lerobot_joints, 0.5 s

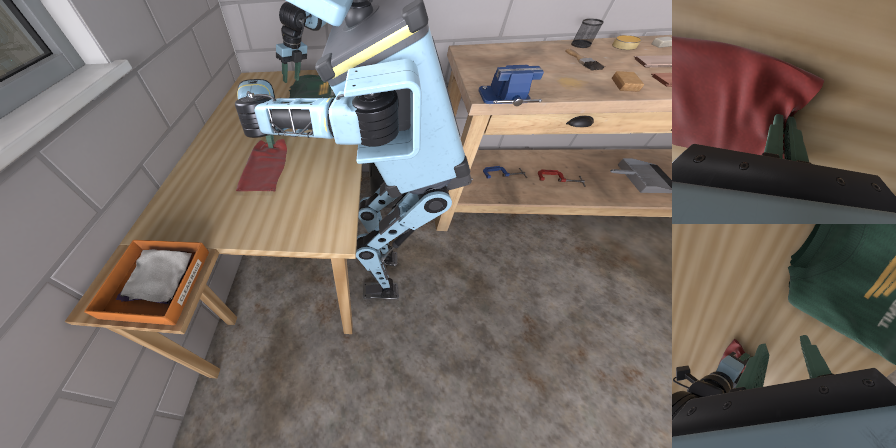R joints 138 74 -104 134 -92 84 104, 407 -317 996, 23 0 -97, -69 -70 -17, 44. L joints 108 -12 -103 63 -96 78 77, 486 -124 818, 6 4 -100, -1 -100 -4, 5. Torso joints 416. Base. Camera 55 823 1481, 13 -62 -77, -99 -11 -8
{"right_j1.pos": 138.3, "right_j2.pos": 74.1, "right_j3.pos": -104.4, "right_j4.pos": 133.6, "right_j5.pos": -92.2, "right_j6.pos": 84.3, "right_j7.pos": 104.5, "right_grip.pos": 40, "left_j1.pos": 108.2, "left_j2.pos": -12.4, "left_j3.pos": -103.4, "left_j4.pos": 63.4, "left_j5.pos": -95.6, "left_j6.pos": 77.7, "left_j7.pos": 77.4, "left_grip.pos": 4, "t1.pos": 415.5, "forward.pos": 0.0, "left.pos": 0.0, "turn_left.pos": 0.0}

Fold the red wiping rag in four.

{"right_j1.pos": 138.3, "right_j2.pos": 74.1, "right_j3.pos": -104.3, "right_j4.pos": 133.6, "right_j5.pos": -92.2, "right_j6.pos": 84.3, "right_j7.pos": 104.5, "right_grip.pos": 40, "left_j1.pos": 114.0, "left_j2.pos": -3.4, "left_j3.pos": -99.8, "left_j4.pos": 76.2, "left_j5.pos": -92.0, "left_j6.pos": 77.4, "left_j7.pos": 79.5, "left_grip.pos": 0, "t1.pos": 415.5, "forward.pos": -0.1, "left.pos": 0.1, "turn_left.pos": 0.0}
